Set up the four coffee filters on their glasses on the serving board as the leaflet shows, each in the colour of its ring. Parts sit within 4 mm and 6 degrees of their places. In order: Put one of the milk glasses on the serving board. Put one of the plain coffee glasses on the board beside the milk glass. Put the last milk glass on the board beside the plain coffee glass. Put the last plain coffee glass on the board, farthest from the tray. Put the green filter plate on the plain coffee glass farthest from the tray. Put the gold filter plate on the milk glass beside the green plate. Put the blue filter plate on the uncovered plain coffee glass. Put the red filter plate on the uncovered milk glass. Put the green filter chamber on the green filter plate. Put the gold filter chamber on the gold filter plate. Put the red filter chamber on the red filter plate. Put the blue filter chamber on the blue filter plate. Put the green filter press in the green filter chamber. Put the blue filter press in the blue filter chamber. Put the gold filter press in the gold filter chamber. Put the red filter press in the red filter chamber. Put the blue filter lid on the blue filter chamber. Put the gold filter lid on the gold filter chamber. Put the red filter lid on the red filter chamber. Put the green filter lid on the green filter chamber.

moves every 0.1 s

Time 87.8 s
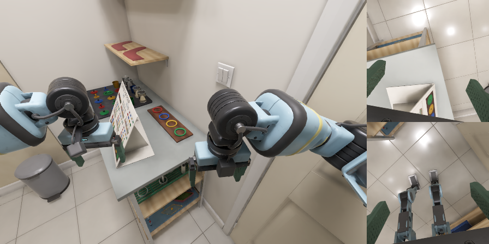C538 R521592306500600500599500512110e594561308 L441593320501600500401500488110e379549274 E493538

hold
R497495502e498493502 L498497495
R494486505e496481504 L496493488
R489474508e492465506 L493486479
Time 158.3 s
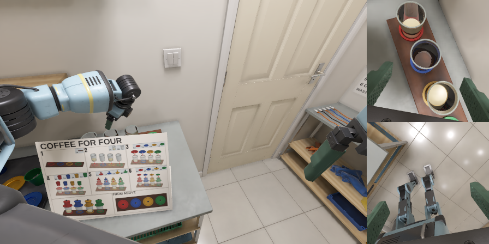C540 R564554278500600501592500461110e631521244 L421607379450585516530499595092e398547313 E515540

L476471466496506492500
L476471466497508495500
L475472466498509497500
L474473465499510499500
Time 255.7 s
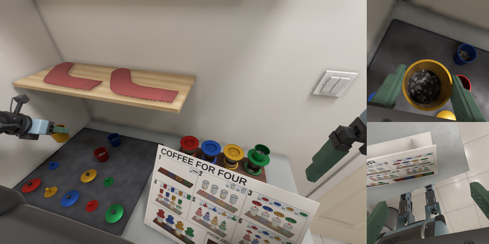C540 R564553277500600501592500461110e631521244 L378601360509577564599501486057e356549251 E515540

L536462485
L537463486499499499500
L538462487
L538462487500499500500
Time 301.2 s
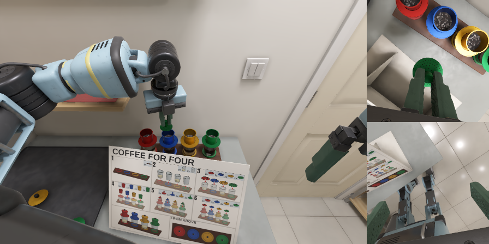C540 R564553277500600501592500461110e630521244 L488583347494599516594501533011e415538319 E515540

L540516527
L540517526501502499500e542504507
L540518525
L540518523501502500500
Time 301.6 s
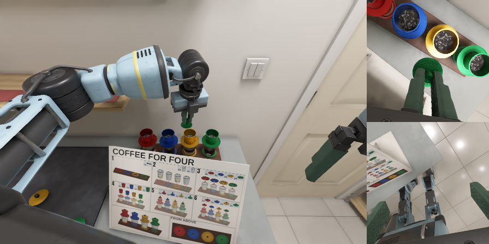C540 R564553277500600501592500461110e631521244 L506591358494599516595500531011e434541323 E515540

L539521522500502500500
L540523520
L539525518501502499500
L537527516501503500500
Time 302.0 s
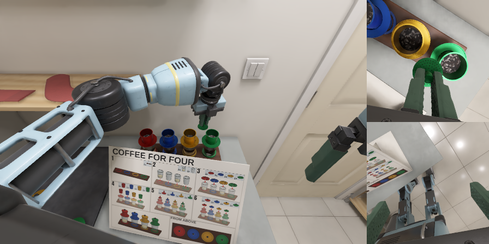C540 R564553277500600501592500461110e630521244 L523601367495599516596500528011e455546321 E515540

L534527513501502500500
L527522509
L518515506501501499500
L508507503
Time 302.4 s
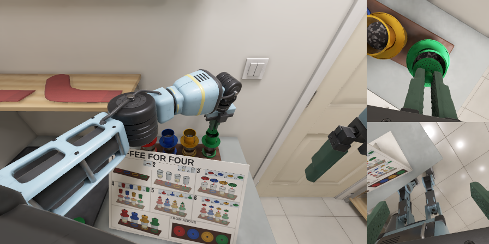C540 R564553277500600501592500461110e630521244 L533609370495599516596500527011e473551315 E515540

L502502501
hold
L500500500
L500501500
L500505501
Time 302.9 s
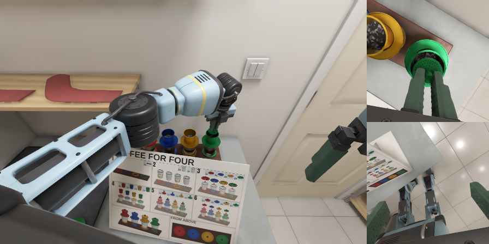C540 R564553277500600501592500461110e630521244 L534610370496599517596500526011e474551315 E515540

L500509502
L500510501
L500510501
L500511500
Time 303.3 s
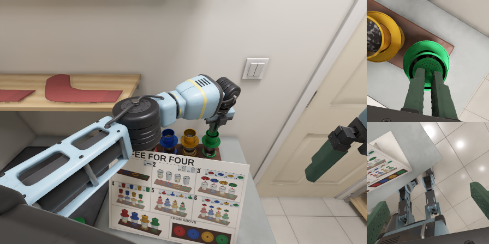C540 R564553277500600501592500461110e631521244 L534614371496599516596500526011e475553314 E515540

L500514500
L500515500
L500514500
L500512500
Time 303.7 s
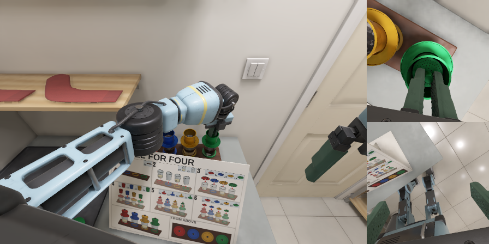C540 R564553277500600501592500461110e631521244 L534620371496599517596500526011e477557313 E515540

L500509500
L500505500
hold
hold
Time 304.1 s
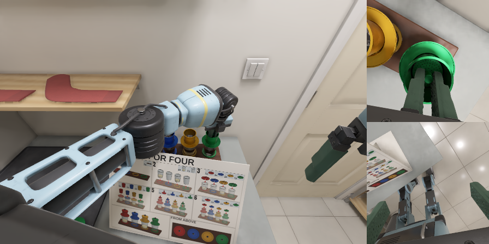C540 R564553277500600501592500461110e631521244 L534623371496598517596500526011e477558313 E515540

L500501500
L500501500500500500510
L500500500500500500508
hold
hold
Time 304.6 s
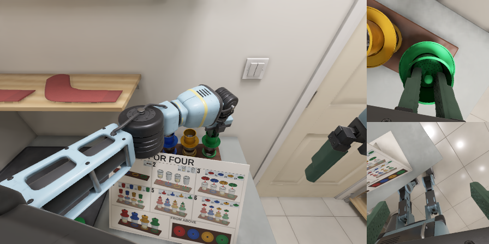C540 R564553277500600501592500461110e630521244 L534623371496598517596500526019e477558313 E515540

hold
hold
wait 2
L499501501
hold
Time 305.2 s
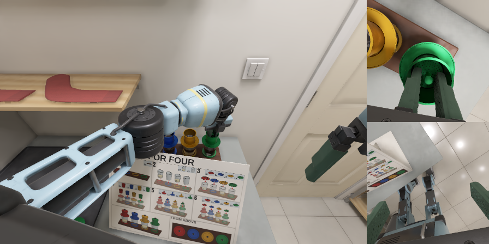C540 R564553277500600501592500461110e631521244 L533623371496598517596500526019e477558313 E515540

hold
hold
L500490500
L499479499
L496467497499496500500
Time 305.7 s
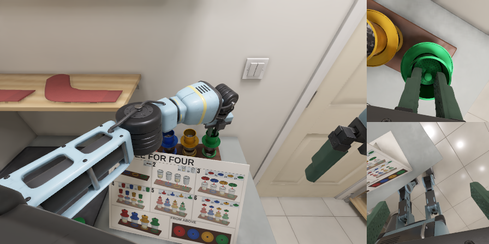C540 R564553277500600501592500461110e630521244 L533620371496598517596500526019e475555314 E515540

L492460493498492500519
L482459486497490499500
L473464479495489498500
L465470474494488498500
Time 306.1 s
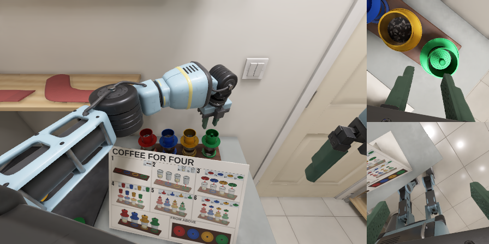C540 R564553277500600501592500461110e630521244 L526601365495599512592500540038e461547320 E515540

L462475471494488497500
L460479469494489497500
L458481469493489497500
L458482470494489497500
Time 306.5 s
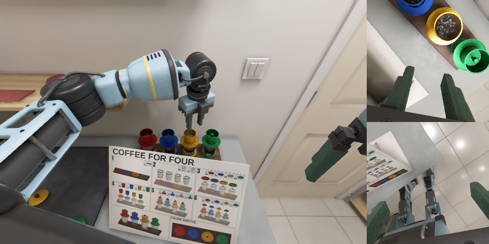C540 R564553277500600501592500461110e631521244 L509591352499600503583499555038e437544323 E515540

L458483470495489497500
L458483470495489497500
L457484470496489498500
L456486469497489499500
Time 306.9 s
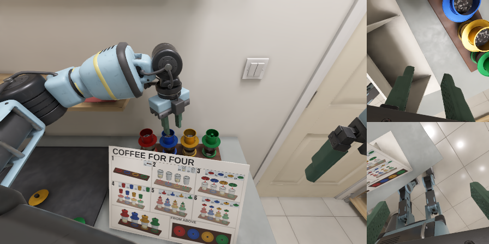C540 R564553277500600501592500461110e631521244 L492584340503600498574499567038e415543319 E515540

L456488469497489499500e452495482
L456490470498489499500
L455492472498489499500
L453495474498489499500
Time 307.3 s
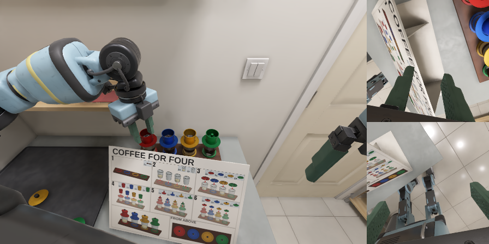C540 R564553277500600501592500461110e631521244 L473579327505600497562499579038e394541310 E515540

L451498476499489499500
L450502480499488500500
L449506484498488500500
L448509488498488500500
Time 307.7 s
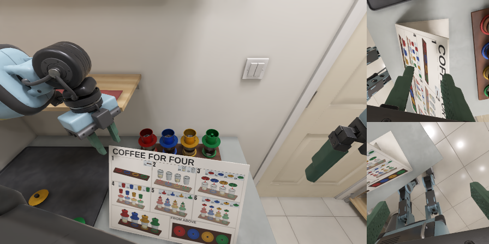C540 R564553277500600501592500461110e631521244 L451578317507600497547499588038e374543292 E515540

L447512491499488500500
L448514494500488500500
L448515496500488500500
L448517498500488500500
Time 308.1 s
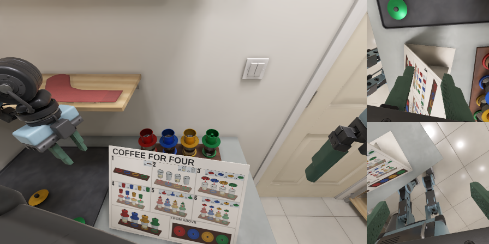C540 R564553277500600501592500461110e631521244 L425585314509600498527500596038e360545268 E515540

L449519499500488501500
L449519500500488501500e491500459
L449519501500488501500e494502464
L449519501500488502500e496501469
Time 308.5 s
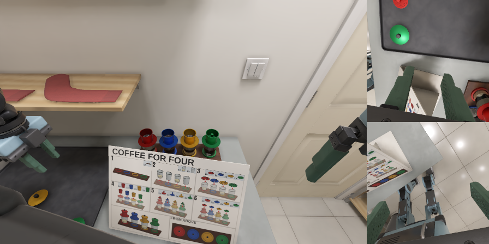C540 R564553277500600501592500461110e630521244 L405592313508600499511500599038e355545249 E515540

L449520501500487503500e498499475
L449521501500487503500
L450521501500487502500
L450521502500488502500
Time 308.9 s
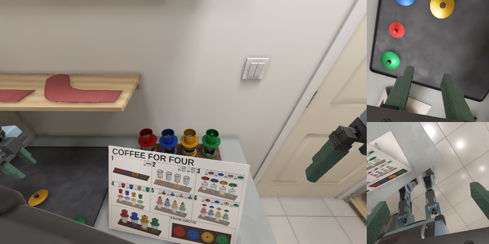C540 R564553277500600501592500461110e630521244 L382601314505600500492500600038e355544239 E515540

L450522503500488503500e500501495
L450523505500487503500e500502500
L451523506500487503500e500501506
L452525506499488504500e500502511
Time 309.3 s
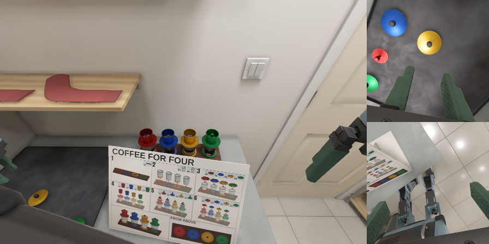C540 R564553277500600501592500461110e630521244 L357612315501600500470501595038e355544239 E515540

L453525506499488504500e500503515
L452526505499487504500e501503517
L453525505498487505500e502504521
L453527502497487506500
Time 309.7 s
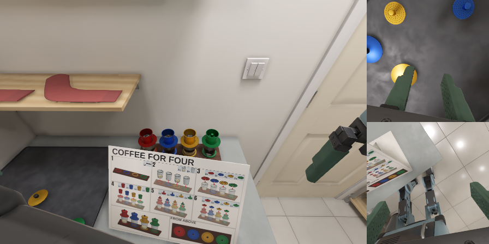C540 R564553277500600500592500461110e630521244 L335624317496600496452501588038e355545247 E515540

L453526501497487506500
L454528497496486506500
L457527496497486505500
L466522496498489504500
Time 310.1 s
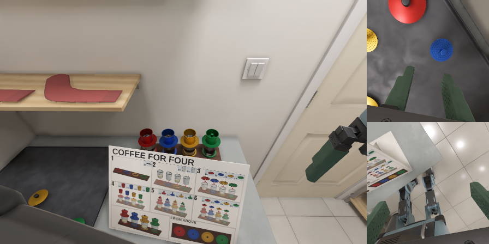C540 R564553277500600501592500461110e631521244 L315636316489599489435501576038e358549262 E515540

L477516497499492502500
L489508499500496501500
hold
hold
